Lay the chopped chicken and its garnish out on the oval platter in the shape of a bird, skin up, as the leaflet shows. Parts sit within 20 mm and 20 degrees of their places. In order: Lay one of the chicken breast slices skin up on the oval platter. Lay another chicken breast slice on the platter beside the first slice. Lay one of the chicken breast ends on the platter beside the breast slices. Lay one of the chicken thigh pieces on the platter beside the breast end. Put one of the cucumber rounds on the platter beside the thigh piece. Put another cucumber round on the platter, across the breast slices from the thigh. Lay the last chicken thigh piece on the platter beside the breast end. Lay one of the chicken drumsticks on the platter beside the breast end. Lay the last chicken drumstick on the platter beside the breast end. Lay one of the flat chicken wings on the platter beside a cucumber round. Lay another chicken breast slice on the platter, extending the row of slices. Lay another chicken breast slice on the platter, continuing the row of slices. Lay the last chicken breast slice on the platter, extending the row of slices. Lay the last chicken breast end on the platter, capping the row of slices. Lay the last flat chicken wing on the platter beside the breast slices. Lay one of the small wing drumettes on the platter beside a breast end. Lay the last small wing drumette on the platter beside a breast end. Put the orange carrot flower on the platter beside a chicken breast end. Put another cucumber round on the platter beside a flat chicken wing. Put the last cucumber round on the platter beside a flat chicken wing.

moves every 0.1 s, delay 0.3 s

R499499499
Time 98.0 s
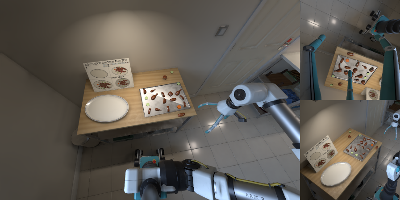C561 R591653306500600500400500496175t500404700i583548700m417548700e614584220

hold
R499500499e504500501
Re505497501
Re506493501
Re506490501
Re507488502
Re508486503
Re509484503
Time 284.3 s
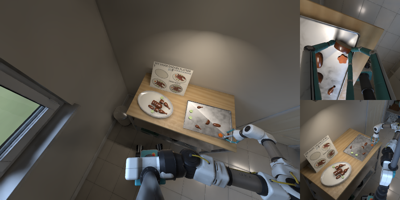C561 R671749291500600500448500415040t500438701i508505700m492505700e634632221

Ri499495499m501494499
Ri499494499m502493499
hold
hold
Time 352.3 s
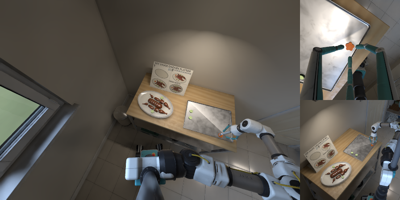C561 R662739298500600500465500406045t500471700i525514700m475514700e634628220

R499522499500499500500
R499517499
R499509499
hold
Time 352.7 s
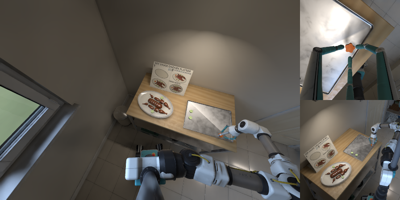C561 R662745298500600500469500405045t500471700i525514700m475514700e635630223

hold
hold
hold
hold
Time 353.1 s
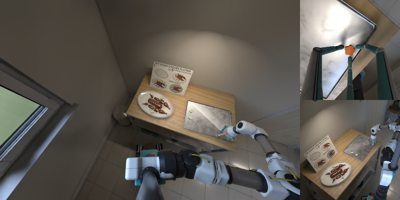C561 R662750298500600500469500405045t500471700i525514700m475514700e635631224

Rt500505500i495498500m504497500
hold
Rt500505500i495498500m504498500
Rt500505500i495497500m505498500
Rt500505500i495497500m505498500
Rt500502499i497498499m503498499
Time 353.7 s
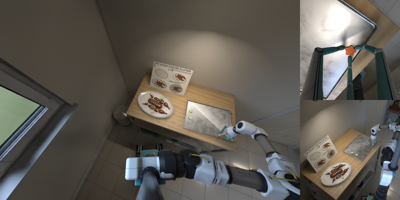C561 R662750298500600500469500405036t500475700i521512700m479512700e635631224

Rt500506498i492495497m507496497
hold
R499496500
R499490500
R499482500e499501495
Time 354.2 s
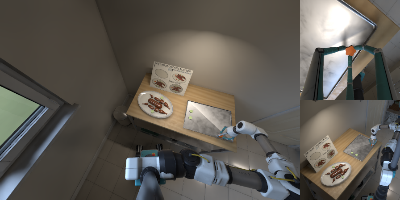C561 R662750298500600500469500405033t500477699i520512700m480511700e635631224

R498475499
R498475499
R499482499
hold
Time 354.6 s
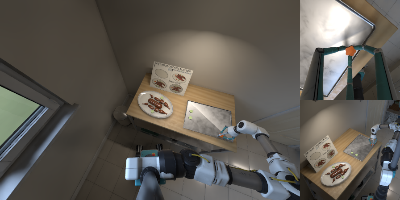C561 R662746298500600500469500405033t500477699i520512700m480511699e635631223

hold
R499498500
hold
hold
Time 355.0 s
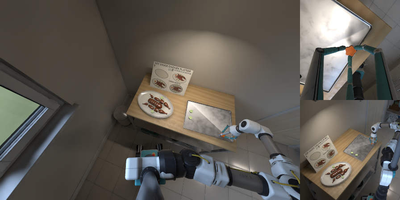C561 R662741298500600500469500405033t500477699i520512700m480511699e634630221

hold
hold
R498499500
hold
hold
R499499500
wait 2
R494488502500499500500
R487478506500497500500
R472474515500494500500
R457477523500492500500
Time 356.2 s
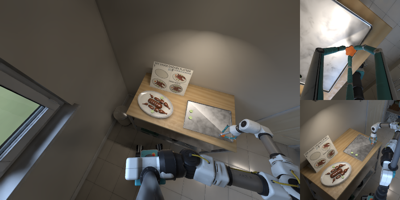C561 R662741298500600500469500405033t500477699i520512700m480511699e634630221

R445485530500491500500e505506515
R439492534500490500500e508513521
R437497535500490500500
R437498536500490500500
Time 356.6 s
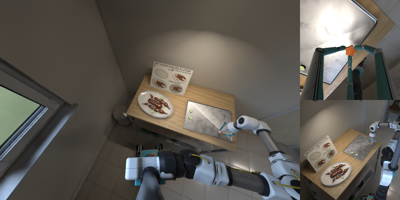C561 R652734304500600500476500403033t500477699i520512700m480511699e634628221

R436499536500490501500
R436499535500491501500
R436499535500491501500
R436498535500491500500
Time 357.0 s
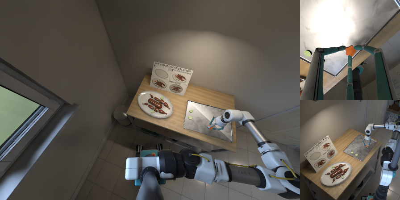C561 R634733314500600500486500401033t500477699i520512700m480511699e636632229

R435498535500490500500
R436498535500490500500
R436499535501490500500
R436499535501490500500
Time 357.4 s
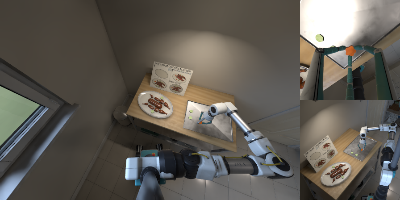C561 R611733327500600500498500400033t500477699i520512700m480511699e639641243

R436499535500490500500
R436498535500490500500
R436498535500491500500e476530562
R436498534501491500500e471526561
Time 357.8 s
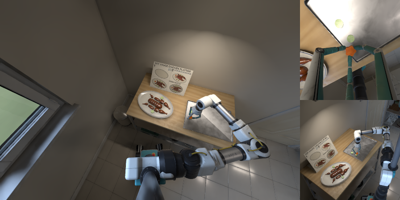C561 R592733338500600500508500400033t500477699i520512700m480511699e638654262

R436498534501490500500i492496497m507498498e467521560
R436498534501490500500
R436498535501490500500
R436499535501490500500
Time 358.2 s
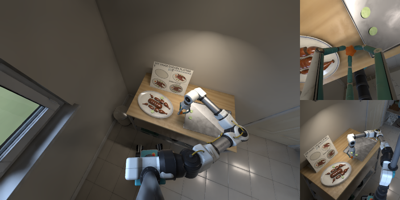C561 R569733351500600500521500402033t500477699i520512700m480511699e630665284

R436499534501490500500
R436499534500491500500
R436498534500491500500
R436498535501491500500
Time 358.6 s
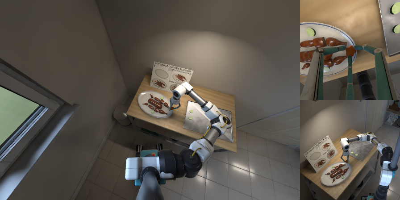C561 R548733363500600500532500405033t500478699i520512699m480512699e617671304

R436498534501490500500
R437499534501490500500
R436498534501490500500
R437499534501490500500
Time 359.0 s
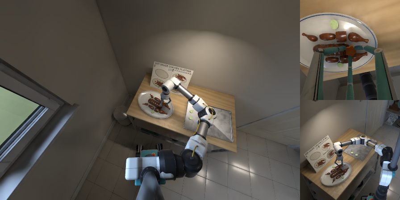C561 R527733375500600500542500409033t500478699i520512699m480512699e599674320

R436499534501490500500
R437500534501491500500
R441503532501491500500
R447509528501491500500
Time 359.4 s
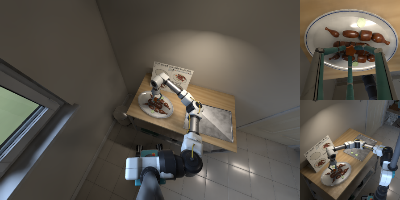C561 R506733386500600499552499415033t500478699i520512699m480512699e578673331

R461515520502492500500
R474522513502494501500
R488527506
R495529502
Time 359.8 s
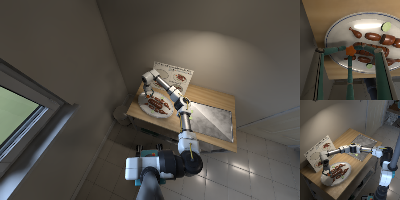C561 R487735397500600499561499421033t500478699i520512699m480512699e556669338

R498527500
R499522499
R499514499
hold
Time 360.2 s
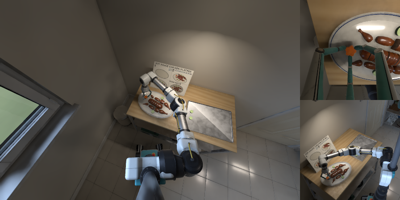C561 R483744400500600500564500423033t500478699i520512699m480512699e548672338

hold
Ri492496498m507496499
hold
hold
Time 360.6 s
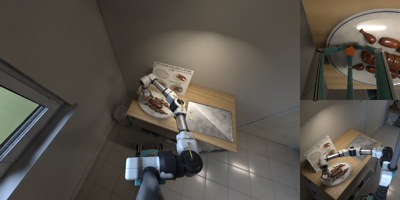C561 R483749400500600500564501423033t500478699i520512699m480512699e548674337

hold
hold
R500499498
hold
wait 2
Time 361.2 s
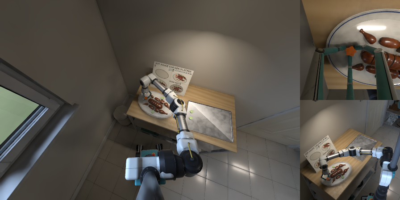C561 R483749400499600500564501423033t500478699i520512699m480512700e548674337

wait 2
R499499498500500499500t500503499i494497498m505498498
Rt500501500i498499500m502499500
R499499499t500499500i501500500m499500500
Rt500499500i501501500m499501500
Rt500498500i502501500m498501500
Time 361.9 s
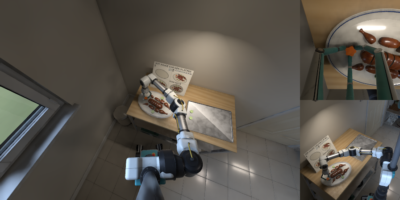C561 R483749400500600500564501423033t500478699i520512699m480511700e548674337

Rt500497500i502501500m498502500
Rm498502500
Rt500499500m498502500
R499497499m498501500
R499486498m499500500
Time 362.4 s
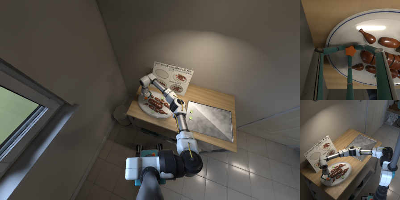C561 R483749400500600500564500423039t500474700i522514700m478513700e547674337

R501474498
R510461495500501500500
R521457491500503500500t500499500m501500500
R538464486500505500500
R551477481499506500500
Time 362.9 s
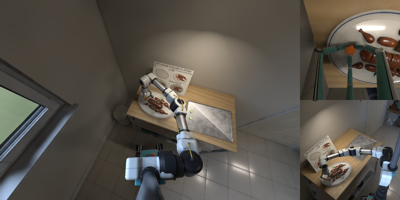C561 R483746400500600500564500423041t500474699i523514700m476514700e548673337

R561489478499507500500i500499500
R564495477499507500500
R565498477499507500500
R564498477499507500500
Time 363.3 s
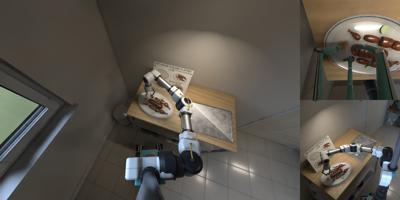C561 R494734396500600501561501420041t500473700i523514700m477514700e562669337

R564499476499507500500e556506472
R564499476500507499500e555504469
R564499477500507499500e552503467
R564498477499507499500
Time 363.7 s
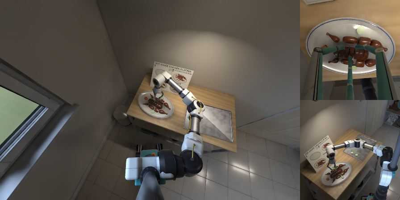C561 R513733390500600501555501416041t500473700i523513700m477514700e583671330

R564498477499507500500
R564499477499507500500
R564499477500507500500
R564499476500507500500
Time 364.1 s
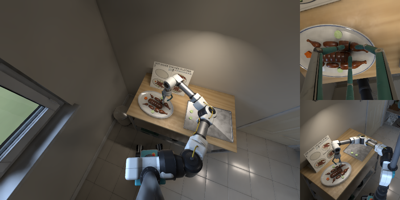C561 R537733382500600501547501412041t500473700i523513700m477514700e600672320

R564498477500507500500
R564498477500507499500
R564499477499507499500
R564498477500507499500
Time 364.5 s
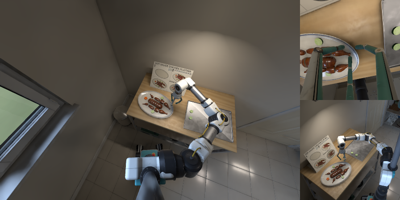C561 R559733374500600500539501408041t500473700i523513700m477514700e615670306

R564499477500507500500
R563501477500507500500
R557505479500507500500
R548509483500506500500
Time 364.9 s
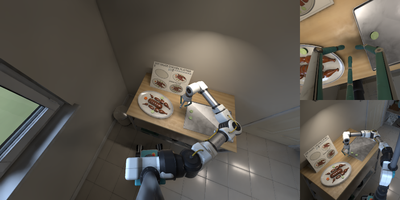C561 R580733367500600500532500405041t500473700i523513700m477514700e627666291

R532512488
R518513493500502499500
R507509496
hold
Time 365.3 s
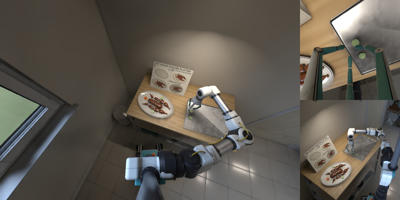C561 R600735361500600500524500403041t500473700i523513700m477514700e633662278

hold
hold
R498499499
hold
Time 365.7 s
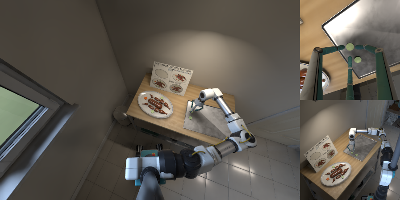C561 R605739359500600500522500403041t500473700i523513700m477514700e634661275

hold
R498499499
hold
R498498499
R498498499
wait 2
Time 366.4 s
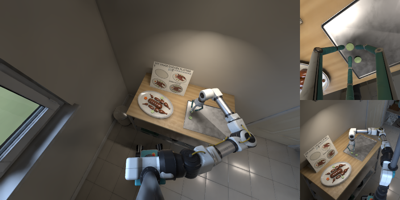C561 R604739359500600500522500403041t500473700i523513700m477514700e634661275

R499500499
R499506499
R498514499
R498521499
R498524499
R499521499
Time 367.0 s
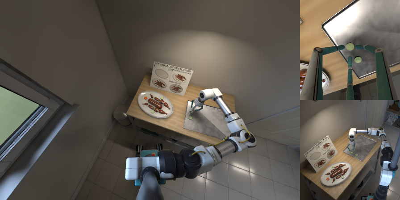C561 R604739359500600500522500403041t500473700i523513700m477514700e634661275

R499517498
R499509499
hold
hold
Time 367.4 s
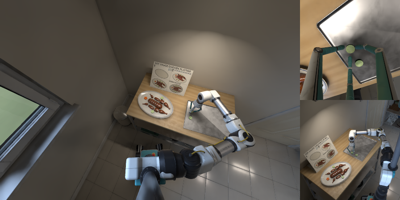C561 R604747359500600500522500403041t500473700i523513700m477514700e634664276

hold
hold
hold
hold
hold
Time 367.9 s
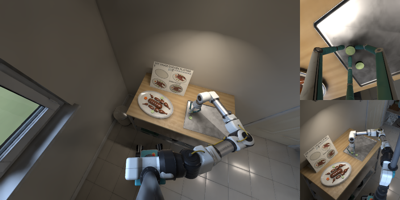C561 R604750359500600500522500403041t500473700i523513700m477514700e633664276

R500498498
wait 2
R499499499
hold
Rt500503500i497498500m502498500
Rt500505500i495497500m504497500
Rt500505500m504497500
Rt500505500i495497500m505498500
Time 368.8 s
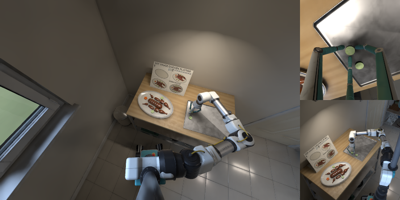C561 R604750359500600500522500403041t500473700i523513700m477514700e634664275

Rt500501500i499500500m505498500
Rt500502499i497498499m502499499
Rt500506498i492495497m507495497
Rm505496498
R499497499t500504499i494497498
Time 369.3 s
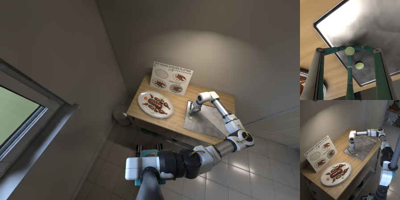C561 R604750359500600500522500403031t500477700i519511700m481511700e634664275

R499492499m505498499
R499486499
R499478499i495496499
R499473499
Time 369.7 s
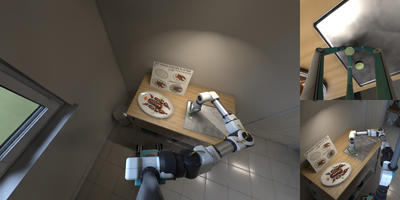C561 R604750359500600500522500403029t500478699i518511699m481510699e633664275

R499478499
R499487499
hold
hold
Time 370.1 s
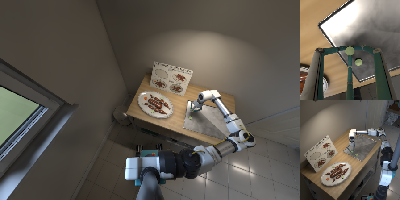C561 R604743359500600500522500403030t500478699i518510700m482511699e634663275

Ri494496498m505496498
hold
R497493500500501500500t500505499
R494483502500503500500
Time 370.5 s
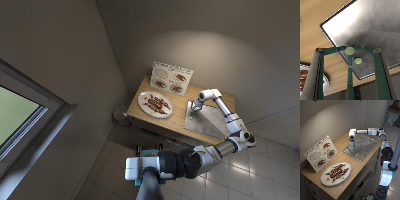C561 R604741359500600500522500403030t500478699i518510700m482511699e634662275

R484476507500505500500
R469475515500507500500
R455481522500508500500e485507535
R445487528500509500500
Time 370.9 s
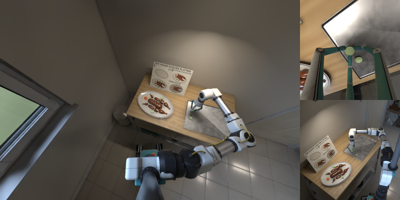C561 R603739360500600500520500402029t500478699i518510700m482510699e634662275

R441493529499510500500
R440496530500510500500
R439498530500510500500
R439498530500510500500
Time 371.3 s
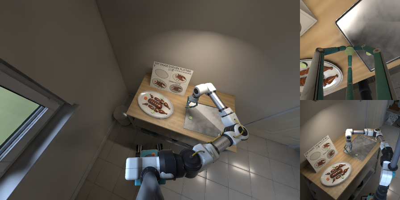C561 R589733367500600500511500401029t500478699i518510700m482510699e629664285

R439498531501510500500
R439498531501510500500
R439499531501510500500
R439498530500510500500
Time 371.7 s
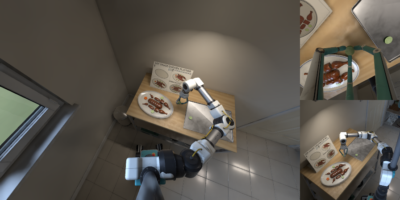C561 R569732377500600499499499400029t500478699i518510700m482510699e619668301

R440499530500510500500
R439498530501509500500
R439499530501509500500
R439500530501510500500
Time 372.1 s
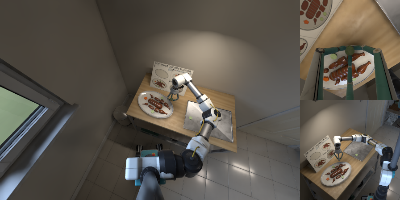C561 R549732388500600499488499401029t500478699i518510700m482510699e605671316

R443503528501510500500
R450508525501510500500
R461513519501508500500
R475520511501506500500
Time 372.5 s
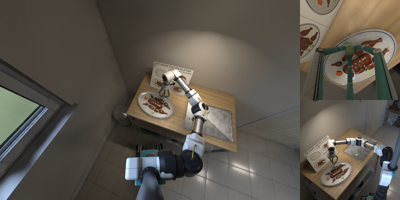C561 R529733398500600499476499403029t500478699i518510700m482510699e587671328

R487524505
R495527501
R498526500501501500500
R499523499
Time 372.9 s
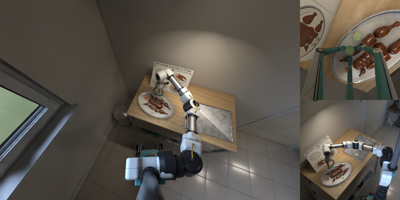C561 R518738405500600500468500405029t500478699i518510700m482510699e573671334

R499517499
hold
hold
hold
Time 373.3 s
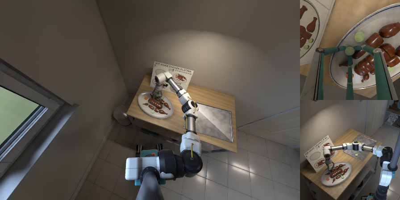C561 R517747405500600500467500406029t500478699i518510700m482510699e571675333

hold
Rt500503499i496496498m504498499
Rt500501500i498499500m501499500
Rt500499500i501500500m499500500
Rt500499500i501501500m499501500
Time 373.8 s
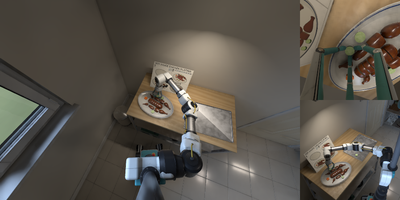C561 R517748405500600500467500406029t500478699i518510700m482510699e571676333

Rt500498500i502501500m498501500
Rt500498500i502501500m498501500
Rt500497500i503502500m497502500
Ri503502500
